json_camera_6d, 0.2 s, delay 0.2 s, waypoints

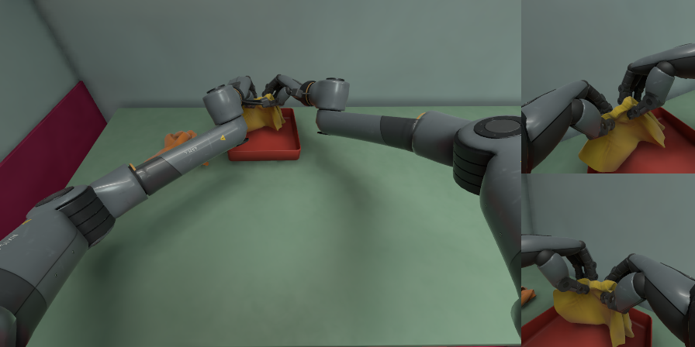R 21 -222 750, -63 36 68, -20 -93 31, 2, tips 18 39 122, 24 57 124, 6 57 124, -13 54 122. L -25 -219 743, 28 21 94, 9 97 -24, 1, tips 16 -39 122, 24 -55 124, 6 -57 125, -13 -51 121. Base. Head 0 49. Camera 535, 0 -66 -75
{"right": {"position": [0.021, -0.222, 0.750], "rotation": [-0.747, -0.057, -0.663, -0.201, -0.930, 0.307], "gripper": 0.002, "thumb": [0.018, 0.039, 0.122], "index": [0.024, 0.057, 0.124], "middle": [0.006, 0.057, 0.124], "ring": [-0.013, 0.054, 0.122]}, "left": {"position": [-0.025, -0.219, 0.743], "rotation": [0.957, -0.154, -0.247, 0.093, 0.966, -0.242], "gripper": 0.001, "thumb": [0.016, -0.039, 0.122], "index": [0.024, -0.055, 0.124], "middle": [0.006, -0.057, 0.125], "ring": [-0.013, -0.051, 0.121]}, "base": [0.000, 0.000, 0.000], "head": [-0.001, 0.849]}

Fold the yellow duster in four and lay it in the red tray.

{"right": {"position": [0.023, -0.212, 0.751], "rotation": [-0.747, -0.048, -0.663, -0.209, -0.930, 0.302], "gripper": 0.000, "thumb": [0.018, 0.045, 0.119], "index": [0.024, 0.052, 0.122], "middle": [0.006, 0.054, 0.123], "ring": [-0.013, 0.054, 0.120]}, "left": {"position": [-0.022, -0.210, 0.744], "rotation": [0.959, -0.149, -0.242, 0.087, 0.965, -0.249], "gripper": 0.000, "thumb": [0.019, -0.053, 0.117], "index": [0.023, -0.046, 0.120], "middle": [0.006, -0.051, 0.122], "ring": [-0.013, -0.051, 0.121]}, "base": [0.000, 0.000, 0.000], "head": [-0.001, 0.850]}
